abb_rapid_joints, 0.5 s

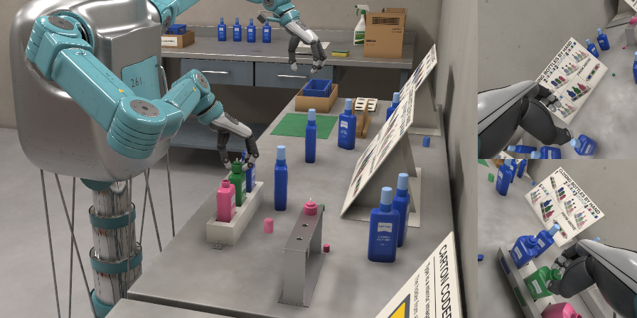R joints 65 31 -88 128 29 -84 75, 370 -36 148, -1 1 -100, 93 37 0, 20, tips 14 30 124, 22 65 125, 4 66 125. L joints -18 109 17 112 95 -43 17, 454 382 309, 0 0 -100, -97 26 0, 48, tips 15 -15 124, 21 -78 125, 4 -78 125. Torso joints 437. Base. Camera 761 -1314 649, -27 90 -34, 96 29 -1
T_ROB_R: MoveAbsJ [65.2,30.5,-87.7,127.6,28.9,-84.1,74.5], vmax, fine, tool0;
T_ROB_R: g_MoveTo 20.4;
T_ROB_R: Set_thumb [14.4,30.2,124.1];
T_ROB_R: Set_index [21.7,65.5,125.1];
T_ROB_R: Set_middle [4.0,65.8,124.7];
T_ROB_L: MoveAbsJ [-17.7,109.0,16.9,112.1,94.7,-43.4,17.2], vmax, fine, tool0;
T_ROB_L: g_MoveTo 48.0;
T_ROB_L: Set_thumb [14.9,-15.2,124.3];
T_ROB_L: Set_index [21.1,-78.1,125.4];
T_ROB_L: Set_middle [4.3,-78.3,125.0];
Set_torso [437.0];
Set_base [0.0,0.0,0.0];

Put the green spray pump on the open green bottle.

T_ROB_R: MoveAbsJ [59.1,16.4,-83.9,120.9,22.8,-114.5,102.9], vmax, fine, tool0;
T_ROB_R: g_MoveTo 5.4;
T_ROB_R: Set_thumb [16.0,36.5,122.7];
T_ROB_R: Set_index [21.1,61.1,124.1];
T_ROB_R: Set_middle [4.1,63.3,123.9];
T_ROB_L: MoveAbsJ [-17.8,109.1,17.0,112.1,94.7,-43.3,17.3], vmax, fine, tool0;
